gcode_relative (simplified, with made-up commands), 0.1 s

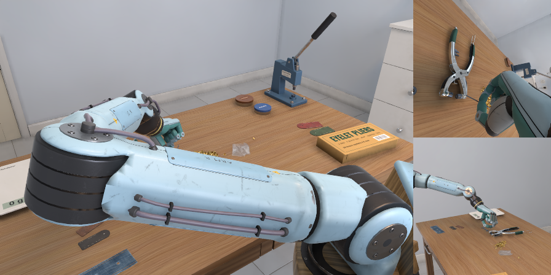R 661 -379 56, -37 -11 -92, 17 -98 5, 0, tips 18 40 106, 19 52 108, 6 45 64, -10 42 58, -22 41 52. Camera 395 399 581, 18 -85 -50, -98 -21 0

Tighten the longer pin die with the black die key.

G91 G1 X-0.6 Y2.2 Z0.8 A0.4 B1.5 C-3.6 S0.0
